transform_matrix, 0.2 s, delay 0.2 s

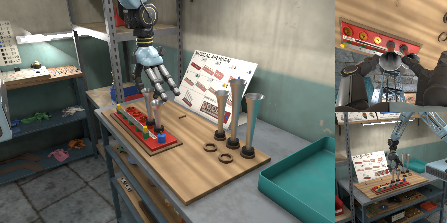R 626 217 197, -1 0 -100, 23 -97 0, 58, tips 0 -42 176, 30 125 157, 0 39 178, -30 121 161. Base. Camera 210 -593 523, 48 77 -42, 84 -54 -4
matrix: 0.973 0.230 -0.006 0.626 0.230 -0.973 -0.003 0.217 -0.007 0.002 -1.000 0.197; gripper: 0.058; thumb: 0.000 -0.042 0.176; index: 0.030 0.125 0.157; middle: 0.000 0.039 0.178; ring: -0.030 0.121 0.161
base: 0.000 0.000 0.000

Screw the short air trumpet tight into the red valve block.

matrix: 0.473 0.881 -0.009 0.629 0.881 -0.473 -0.003 0.218 -0.007 -0.006 -1.000 0.198; ring: -0.030 0.125 0.157
